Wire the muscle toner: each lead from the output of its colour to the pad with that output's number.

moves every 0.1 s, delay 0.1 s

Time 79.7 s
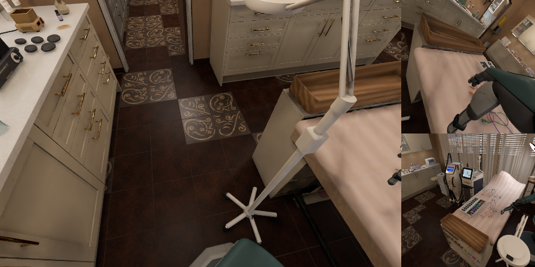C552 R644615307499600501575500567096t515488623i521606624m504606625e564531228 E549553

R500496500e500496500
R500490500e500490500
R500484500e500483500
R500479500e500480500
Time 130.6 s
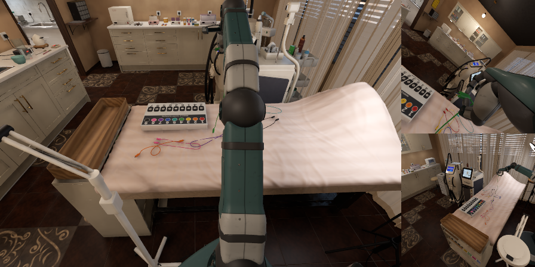C540 R525558456501595531503469595002t517532607i521554608m507545563e525555332 E469541

hold
R500500500500500500500
hold
hold
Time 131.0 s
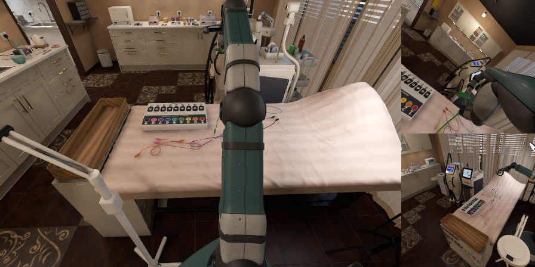C540 R525558456501595531503469595002t517532607i521554608m507545563e525555332 E469541

hold
hold
R498508499497500500500
R496517498494499500500
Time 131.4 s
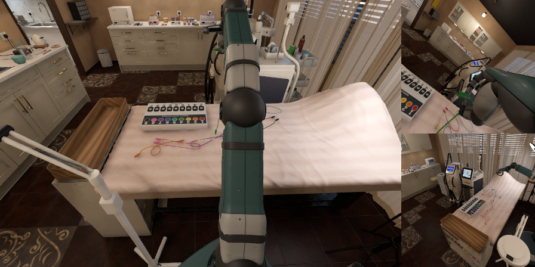C540 R525558456501595530503470595002t517532607i521554608m507545563e525555332 E469541

R489526496492498500500
R481530493491497500500t501503497i500490493
R471530488491496500500
R464530485491494500500
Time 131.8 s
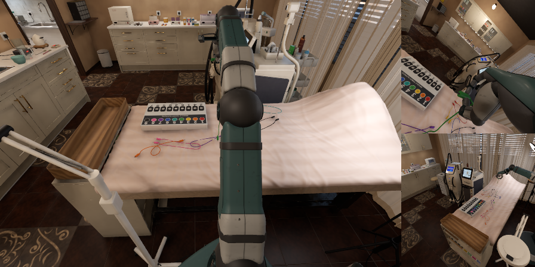C540 R519570453500598519499481598002t518532607i520554608m507545563e524555332 E469541

R459530483492493500500
R459530483493493500500
R460532484493494500500
R462534485494494500500
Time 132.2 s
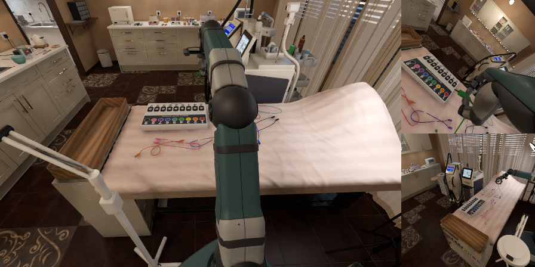C540 R502583446499600507489493599002t519532607i520554608m507545563e519551327 E469541

R464538486495494499500
R467541487497494499500
R471543488498495500500
R473545489498495500500
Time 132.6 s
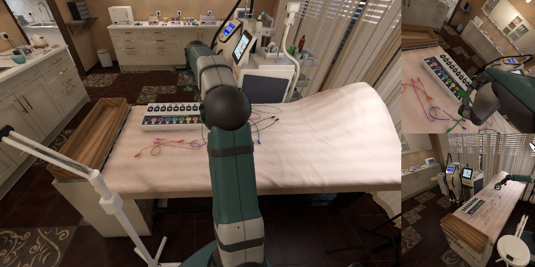C540 R486602439500600501480499598002t519532607i520554608m507545563e514549324 E469541

R475546490499496500500
R477547491500496500500
R477547491500496500500
R477547490500496500500
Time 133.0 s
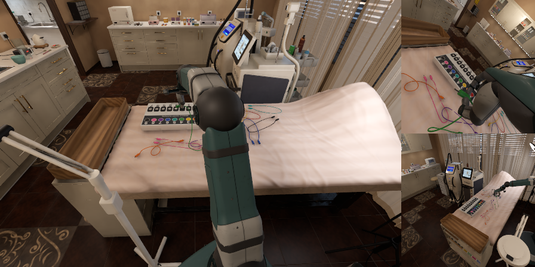C540 R477620435500600500474500597002t519532607i520554608m507545563e511550324 E469541

R476547490500496500500
R475547490500495500500
R474546490500495500500i501489492
R474545489500495500500
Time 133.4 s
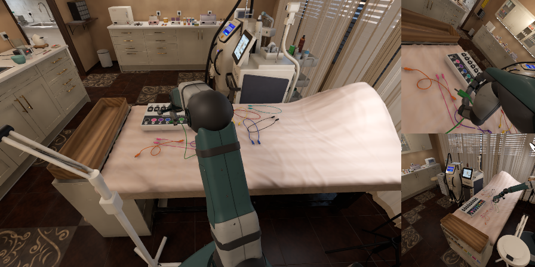C540 R467641431500600500468501595002t519532607i520554608m507545563e507553328 E469541

R473545488500495500500
R473544489500495501500t498503498i500490493
R474545489500496501500
R474546489500495501500
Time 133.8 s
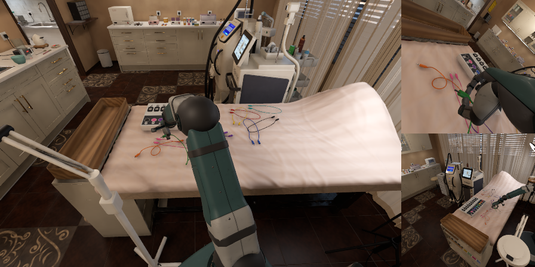C540 R456661426500600499461501592002t518532607i520554608m507545563e501559332 E469541

R476546490501495500500
R478547491501496500500
R483549493500497500500
R488548495
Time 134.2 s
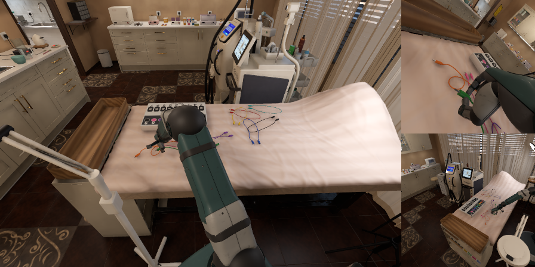C540 R446681422500600500455500589002t518532607i519554608m507545563e493569338 E469541

R493543497
R497537498
R499528499
R500520500501500500500
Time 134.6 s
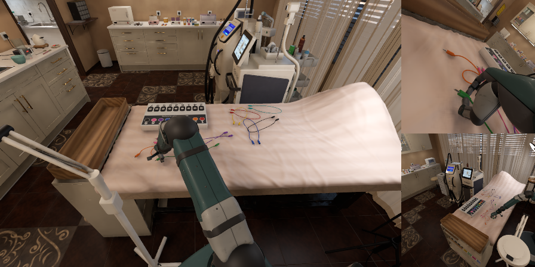C540 R444699421500600499454501589002t518532607i519554608m507545563e489581344 E469541

R500510500
hold
R500499500500500500500
hold
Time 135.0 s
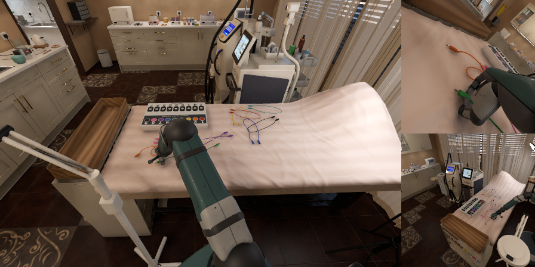C540 R444703421500600500454500589002t518532607i519554608m507545563e488584346 E469541

R500500500
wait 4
Ri502492495
Rt500501499i501497498
Rt500499500i499501500
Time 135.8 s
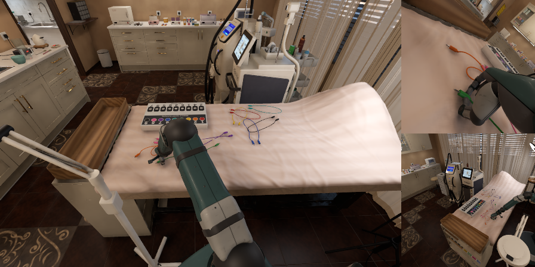C540 R444703421500600500454500589002t518532607i519554608m507545563e488584346 E469541

Rt500496500i498503500
Rt500494500i499504499
Rt498485500i498520499m500499505
Rt497480507i497525503m500498507
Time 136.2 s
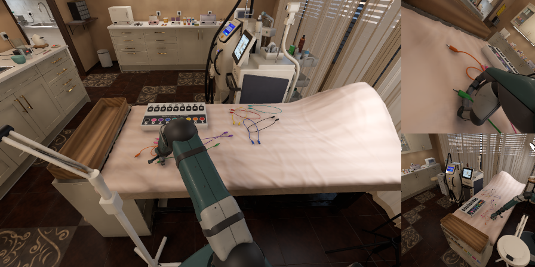C540 R444703421500600500454500589009t518527607i518558608m507544563e488584346 E469541

Rt497487504i497520504m500499509
Rm500500506
Rt498497500i500502501m500501504
Rt498497501m500501502
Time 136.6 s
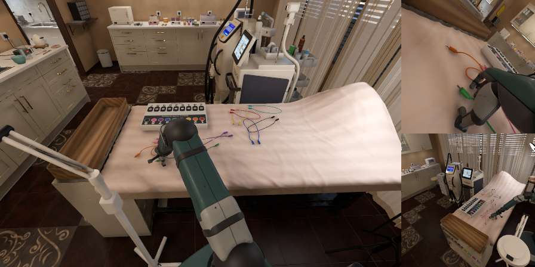C540 R444702422500600500454500589033t516514611i515581611m507543572e488584346 E469541

Rm500500502
R500502499
R500501499t500497501
hold
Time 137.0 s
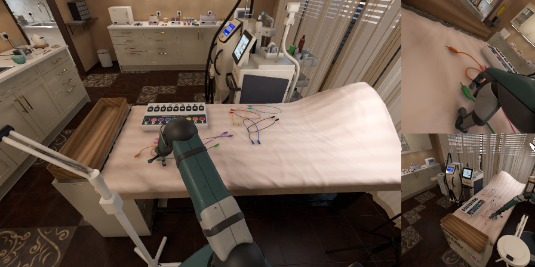C540 R444702421500600500454500589034t514513611i516581612m507543574e488584346 E469541

R500499499
R500495500t501498500
R500488500
R501483500t501501499
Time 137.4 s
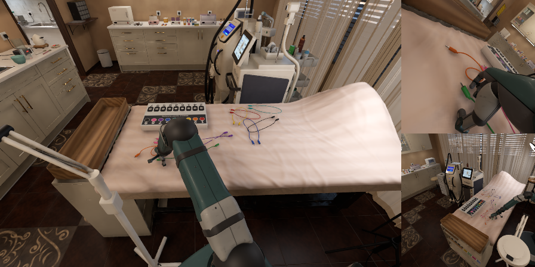C540 R444701421500600500454500589037t515511611i516581612m507543574e488582345 E469541

R505479501500502501500
R511477502499505502500t500502500
R521474505498509504500
R532475508498512504500
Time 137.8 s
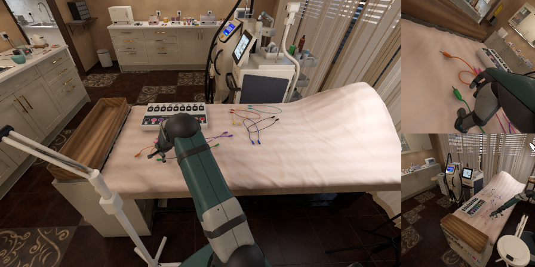C540 R447691422497600499458500591035t516512611i516581612m507543574e492575342 E469541

R543483511498514504500
R550493512498515504500
R553499512499515504500
R554500513499515504500
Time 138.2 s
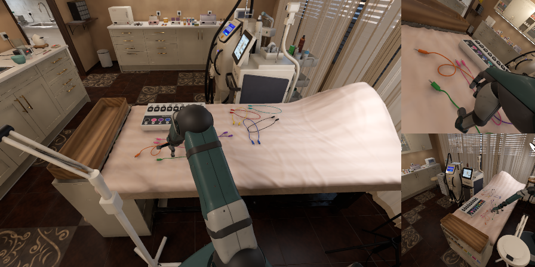C540 R463685426491600498476500597034t515513611i516581612m507543574e499570342 E469541

R554501513499515504500
R554501513500515504500
R554500513500515504500
R554500513500515504500
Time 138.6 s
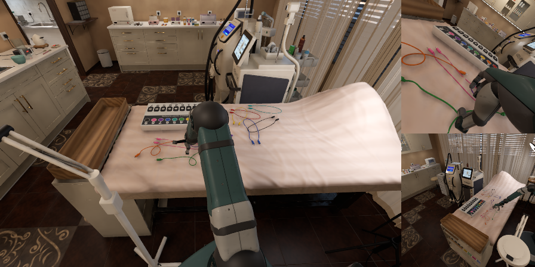C540 R485686431485599500499500600034t515513611i516581612m507543574e509569344 E469541

R555500512501514503500
R555500512501514503500
R554500512501514504500
R554500512501514504500
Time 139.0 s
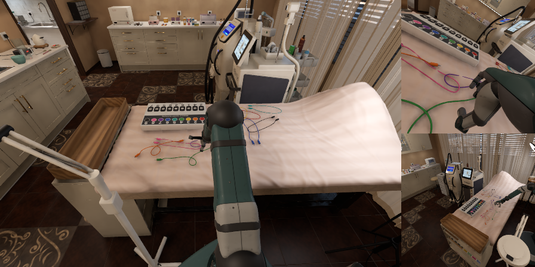C540 R507685437480598504521500598034t515513611i516581612m507543574e519570346 E469541

R554500512501514504500
R554500512502514503500
R554501512502513503500
R553500512502513503500
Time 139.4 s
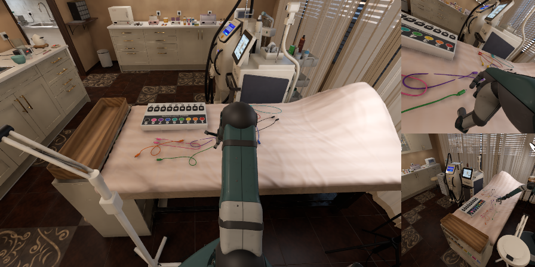C540 R530685442475596511541500591034t515513611i516581612m507543574e529572348 E469541

R553500512502513503500
R554500512502513503500
R554500512503512503500
R553501511503512503500
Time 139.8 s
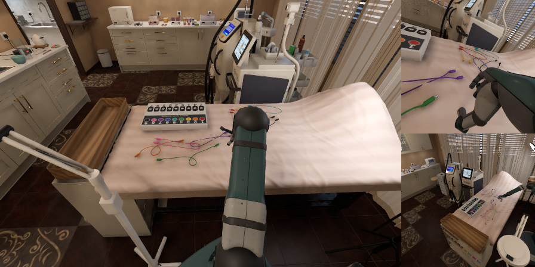C540 R552685448473595518558501582034t515513611i516581612m507543574e539577349 E469541

R553502511503512503500
R551505511503511502500
R544514509503509502500
R534521507503508502500
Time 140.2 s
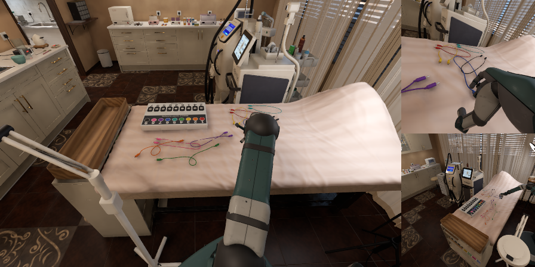C540 R574686454473592527571501570034t515513611i516581612m507543574e548585351 E469541

R523521505503506502500
R516517502502504501500
R508509501
R503503500
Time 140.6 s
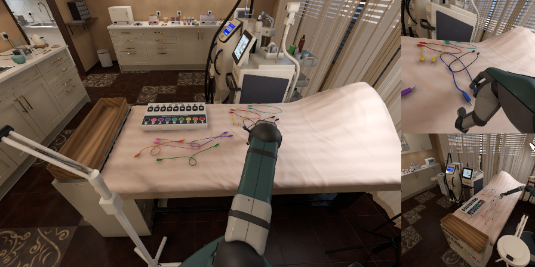C540 R585695456473591532577501563034t515513611i516581612m507543574e553595353 E469541

hold
hold
Rt501504496i501495496
hold
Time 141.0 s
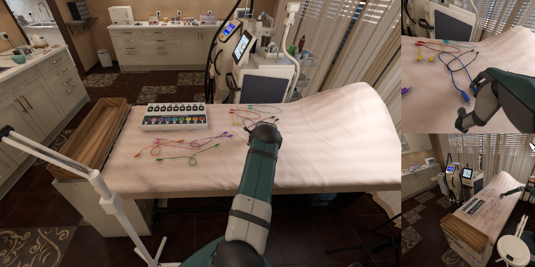C540 R586696456473591533578500563033t515514610i516580611m507543574e554596353 E469541

Rt501504496
Rt500504498i500497499
Rt500502499i500499499
Rt500505499i500494498m500500498
Rt500502500i500498500m500501500
Rt500504499i500495499m500500499
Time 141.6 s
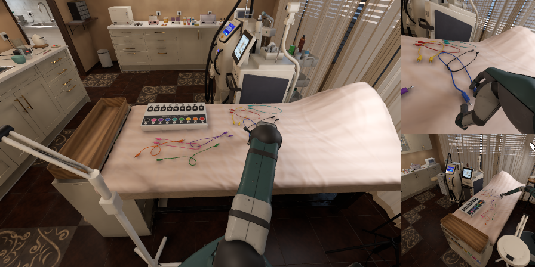C540 R586696456473591533578500563024t516519606i517574607m507543574e554596353 E469541

R500501501t501499500i500501501m500500501
R502506505
R504511510
R504514510
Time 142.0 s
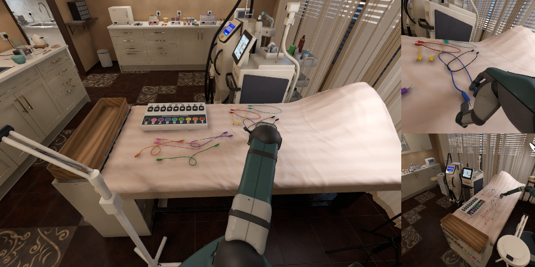C540 R586696457473591533578500563022t517521606i517572607m507543574e554598354 E469541

R503514507
R502512503
R501509501
R500505500
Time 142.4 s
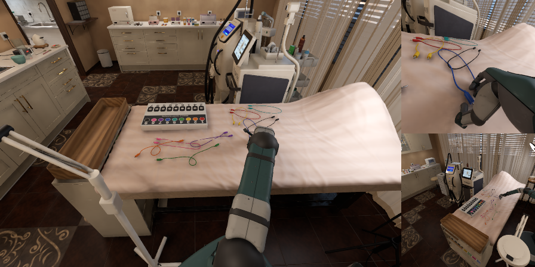C540 R587702460473591532577501563023t517520606i517573607m507543574e555606355 E469541

hold
R499503500500500500500
R499503500
hold
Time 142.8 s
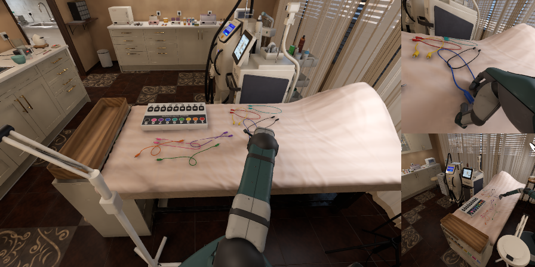C540 R588703461474591533577499563023t517520606i517573607m506543574e555606355 E469541

Rm499501501
Rt500504500i500495500
hold
Rt500505500i500495500m501500500
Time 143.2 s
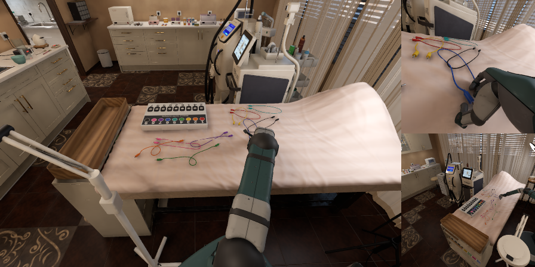C540 R588703460474591533577499563022t517521606i517572607m506543574e555606355 E469541

Ri501495500m501500500
Ri501495500
Rt500502500i500495500
Rt500503500i500495500
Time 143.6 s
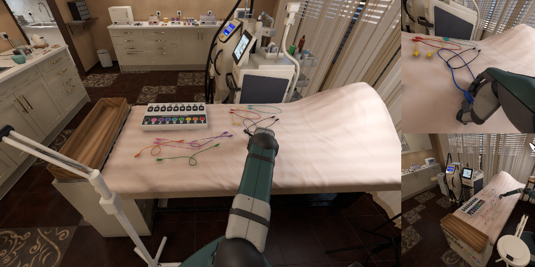C540 R588703461474591533577499563014t517526606i518566608m506543574e555606355 E469541

Rt500503500i500495500
Rt501504500i501495500
Rt501504500i501495500
Rt500504500i500501500
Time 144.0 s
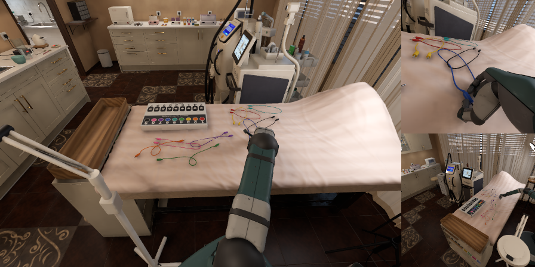C540 R588703461474591533577499564008t517529606i518560608m506543574e555606355 E469541

Rt500500499i500499499
Rt500502498i501496497m500500498
Rt500505497i501492496m500500497
Rt500507497i501493496m500500497
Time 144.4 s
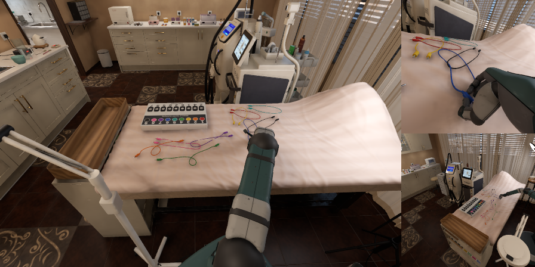C540 R588703461474591533577499564005t518531606i519559607m506543574e555606355 E469541

Rt501507498i501493498m500500497
Rt501507498m500500497
Ri501492497m500500497
Rt501507497m500500497
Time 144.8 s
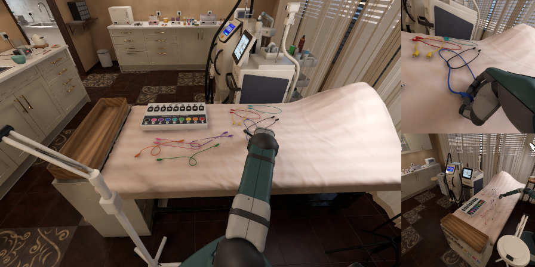C540 R588703461474591533577499563001t518534605i519556607m506543570e555606355 E469541

Rm500500497
hold
Ri502492496m500500497
hold
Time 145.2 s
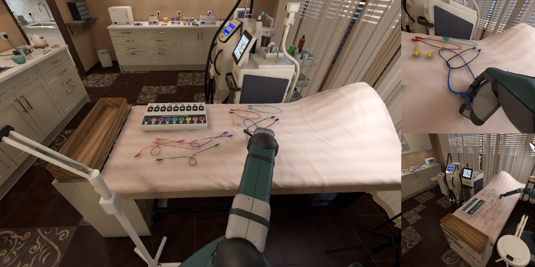C540 R588703461474591533577499563000t518534606i519556608m506543566e555606355 E469541

hold
Rm500501499
hold
hold
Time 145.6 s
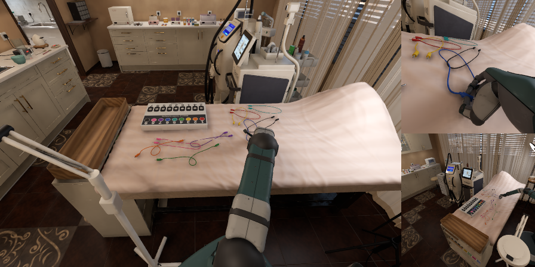C540 R588703461474591533577500563001t518534606i520556608m506544563e555606355 E469541

hold
R499493500
R498484500i501491495m500501499
R496474501499498499500t501506497i500492496
R493470501497495497500t501503498i500495497
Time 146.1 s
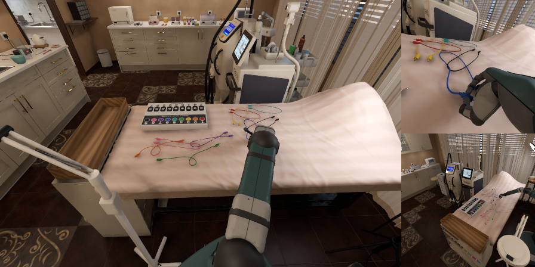C540 R587699460473591533577500564001t518534606i520556608m506545563e554603355 E469541

R488476502495491495500t501502498i500496498
R483487502493488493500
R482494503492486493500t500502498i500496498
R482497503492485492500
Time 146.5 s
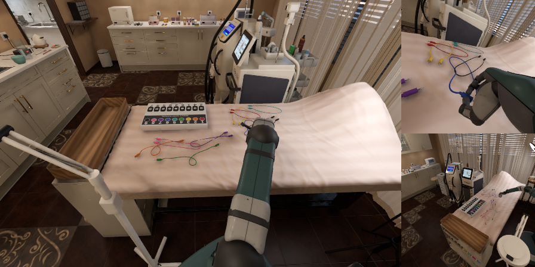C540 R582690461477595522567499574001t518534606i519556608m506545562e552597354 E469541

R482498503494485492500
R482498503495485492500
R483498503495485492500
R482499503495485492500
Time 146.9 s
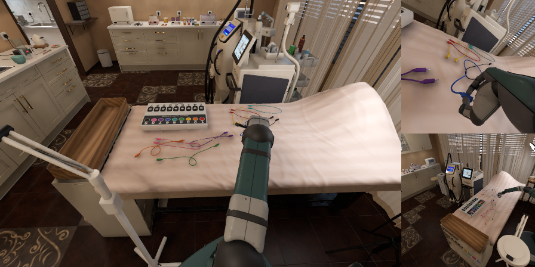C540 R575690461486599508549500587001t518534606i518556608m506545562e549597355 E469541

R482499503496485492500
R483499503497485492500
R483499503497485492500
R484499502498485491500
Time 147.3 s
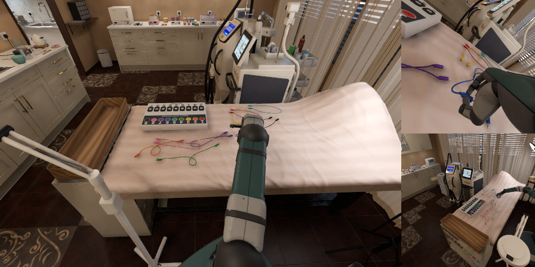C540 R568689462498600500528500596001t518534606i518556608m506545562e545598356 E469541

R485501502499486492500
R485504502499487493500
R488512502499489494500
R491518501499492495500
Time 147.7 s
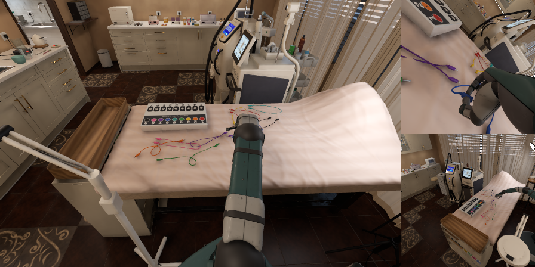C540 R562691463511599499506500600001t518534606i518556608m506545562e541599358 E469541

R494522501500495497500
R497521501
R499518500
R500512500
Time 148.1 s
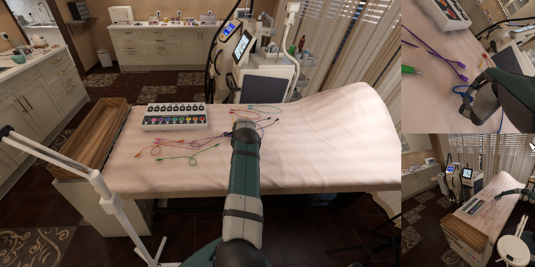C540 R561700463514599500502500600001t518534606i518556608m506545562e541605359 E469541

R500507500
hold
hold
hold
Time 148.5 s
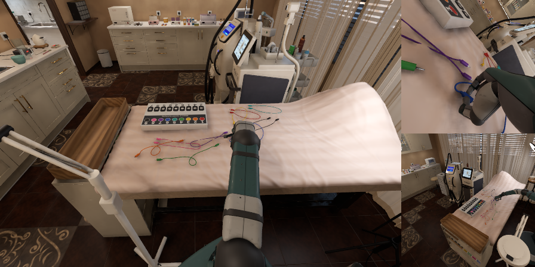C540 R561702464514599500502500600001t518534606i518556608m506545562e541606359 E469541

hold
hold
Rt500501500i501498499
Rt499500500i500499500
Rt500498500i500502500
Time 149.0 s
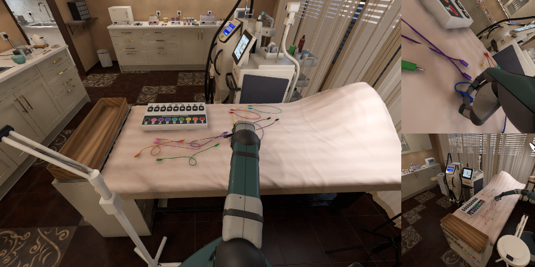C540 R561702464514599500502500600002t518534606i519556608m506545562e541606359 E469541

Rt500496500i499505500
Rt499490500i498513499m500499503
Rt499489499i498514499m500499506
Rt499493500i499509500
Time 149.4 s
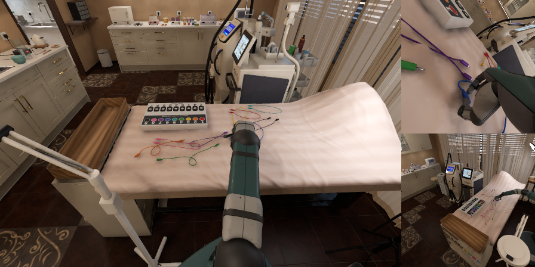C540 R561702463514599500502500600013t518527606i517565608m506544564e541606359 E469541

Rm500500506
Rm500500506
hold
Rm500500503
